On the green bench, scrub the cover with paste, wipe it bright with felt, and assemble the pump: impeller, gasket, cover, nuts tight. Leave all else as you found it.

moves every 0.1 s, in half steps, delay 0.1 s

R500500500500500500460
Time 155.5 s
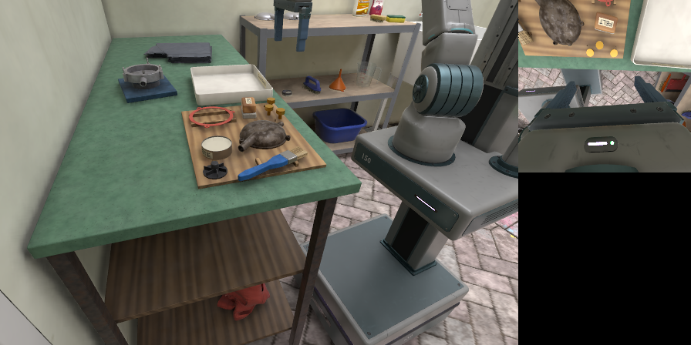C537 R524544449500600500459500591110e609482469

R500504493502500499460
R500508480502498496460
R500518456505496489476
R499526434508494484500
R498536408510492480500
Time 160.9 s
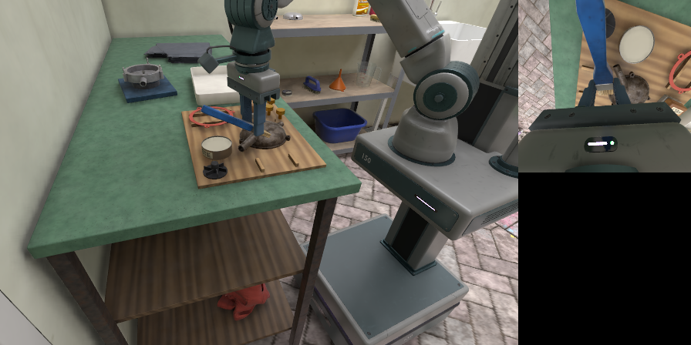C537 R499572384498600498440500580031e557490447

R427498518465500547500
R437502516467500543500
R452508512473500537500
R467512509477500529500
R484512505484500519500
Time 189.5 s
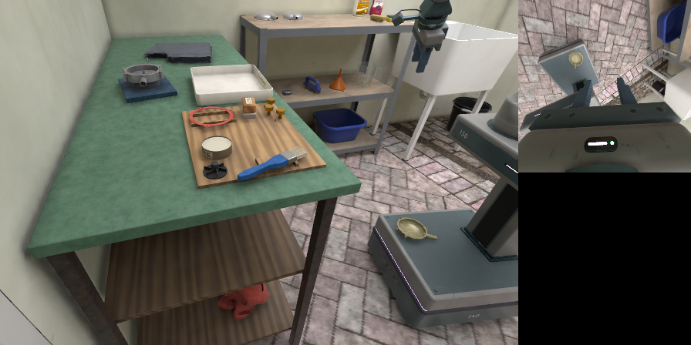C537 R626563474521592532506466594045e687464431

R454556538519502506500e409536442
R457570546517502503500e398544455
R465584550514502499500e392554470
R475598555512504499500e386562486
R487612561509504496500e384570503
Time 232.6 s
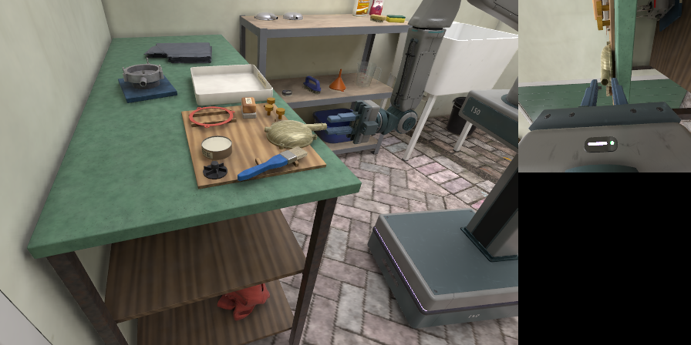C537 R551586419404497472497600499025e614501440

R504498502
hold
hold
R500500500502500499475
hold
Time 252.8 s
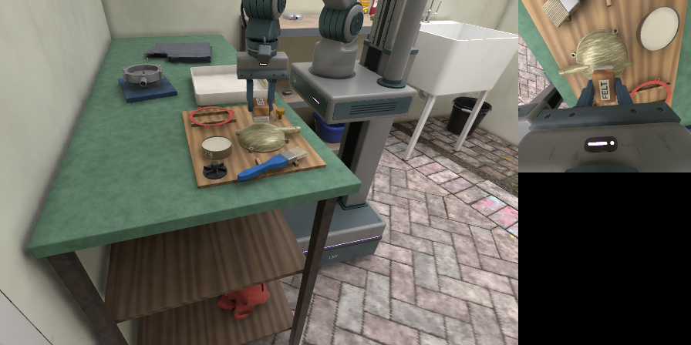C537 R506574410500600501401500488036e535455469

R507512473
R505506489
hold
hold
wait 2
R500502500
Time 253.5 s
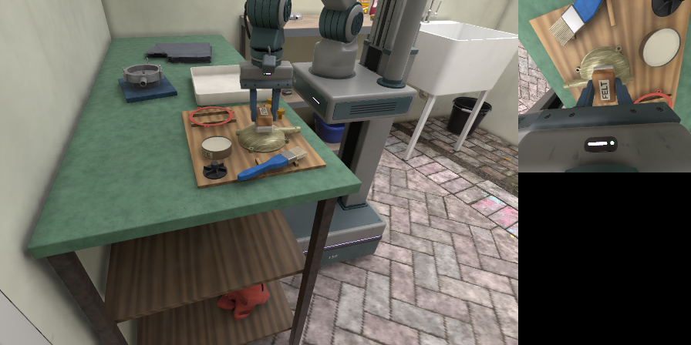C537 R508577405500600500401500488036e534458463

R502510496
R508518494
R516514498
R520508508
R520506520
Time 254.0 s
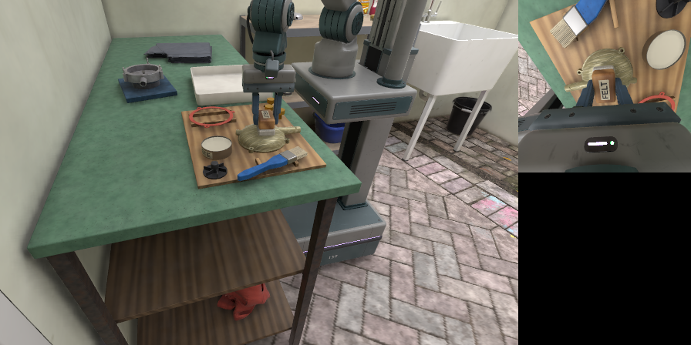C537 R510578404500600500401500488036e534458462

R512504531
R496504540
R479502540
R459502532
R448502517
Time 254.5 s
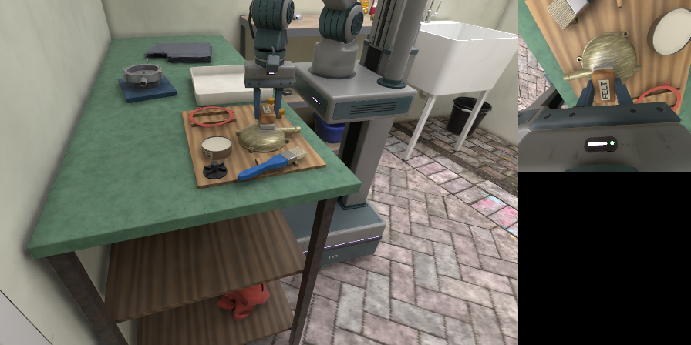C537 R509578412500600500401500488036e535456466

R447502491
R452502468
R470502448
R488502439
R513502439
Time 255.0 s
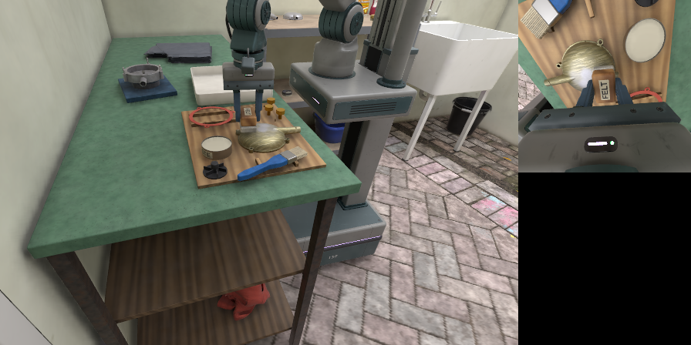C537 R498578406501600500401501488036e528460464

R530502446
R548502460
R560502477
R563502499
R560502521
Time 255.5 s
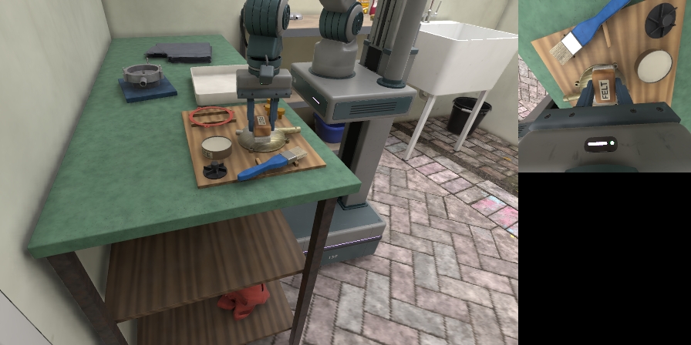C537 R508578396500600500401500488036e531462457

R548502542
R533502555
R510502562
R493502559
R491502539
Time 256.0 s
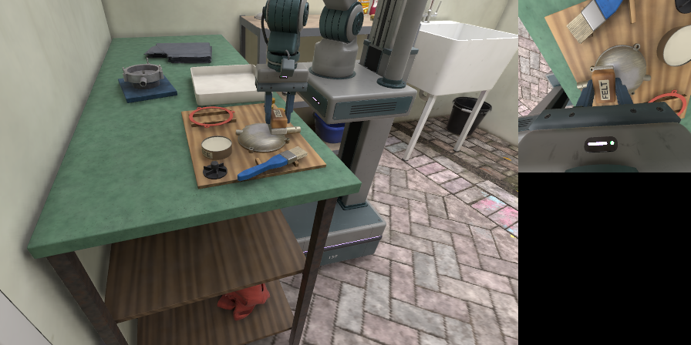C537 R516578408500600500401500488036e537456463

hold
hold
hold
R487502509
R466502522
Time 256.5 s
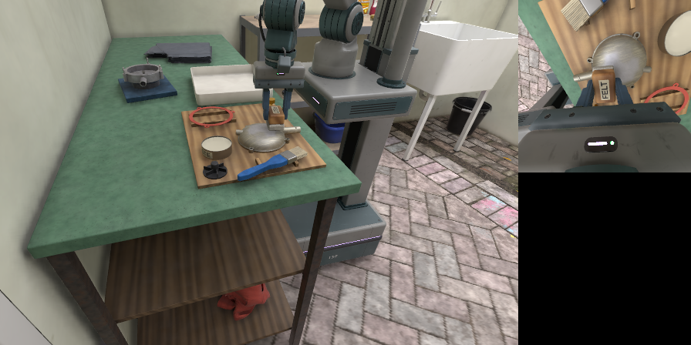C537 R515578411500600500401500488036e537455466

R448502523
R438502510
R439502490
R445502471
R459502453
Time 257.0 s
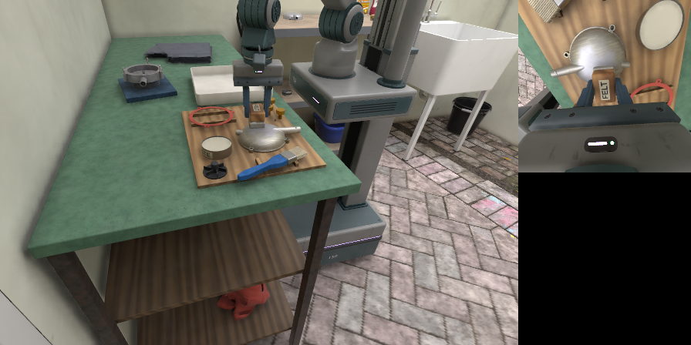C537 R502578412500600500401500488036e532457467

R478502442
R500502438501500502500
R521502440
R539502452
R554502469
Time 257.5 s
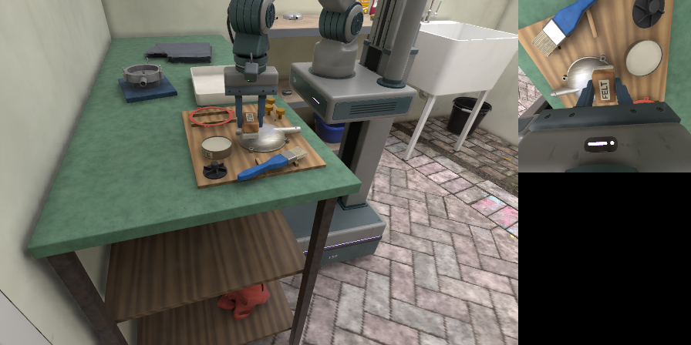C537 R501578398500600501401500488036e528462459

R561502488
R563502509
R554502530
R541502550
R521502559
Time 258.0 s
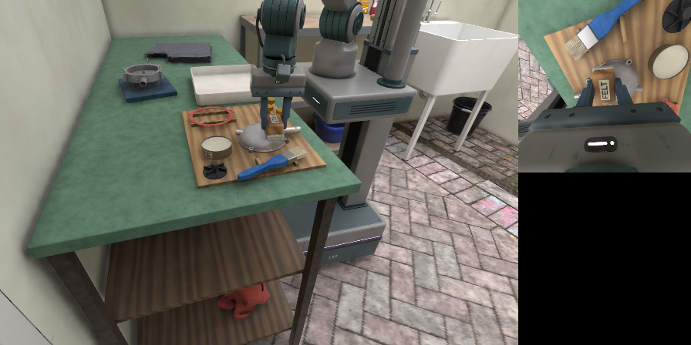C537 R515578401499600501401499488036e536458460

R500502562
R479502557
R461502548
R446502531
R438502513
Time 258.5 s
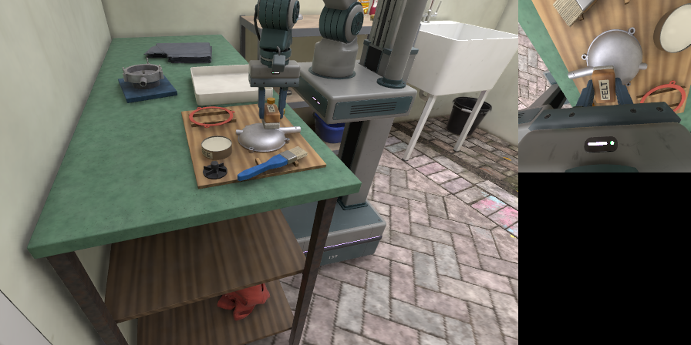C537 R511578413500600500401500488036e536455467

R439502490
R445502471
R459502453
R478502442
R500502438
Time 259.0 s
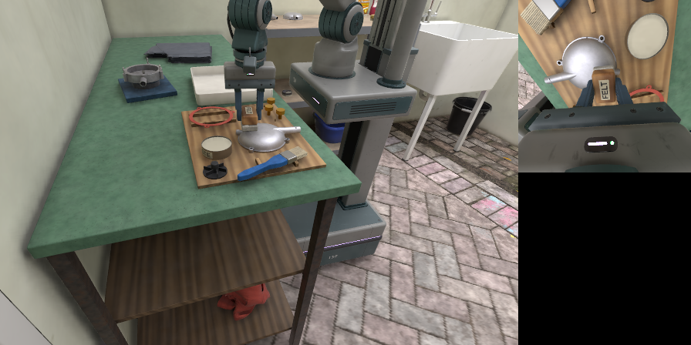C537 R498578406500600500401500488036e528461463

R521502440
R539502452
R555502467
R561502488
R561502510
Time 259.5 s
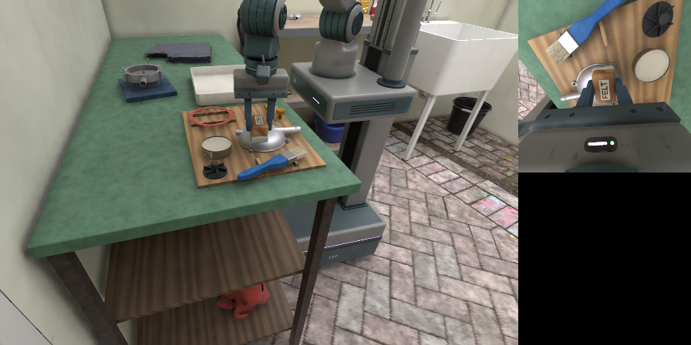C537 R507578396500600501401500488036e530463457

R552502531
R541502547
R522502558
R501502563
R478502558
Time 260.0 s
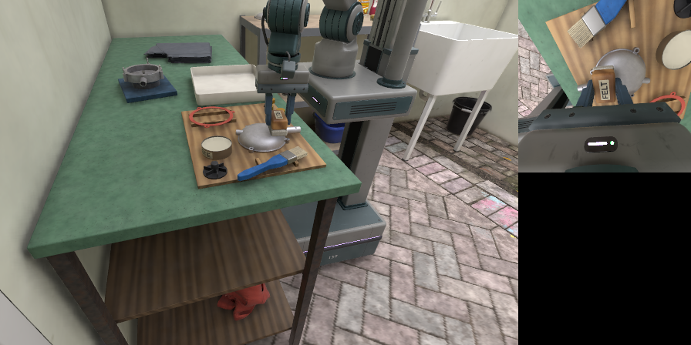C537 R516578406499600500401499488036e537457462

R459502549
R446502531
R439502512
R442502488
R453502465
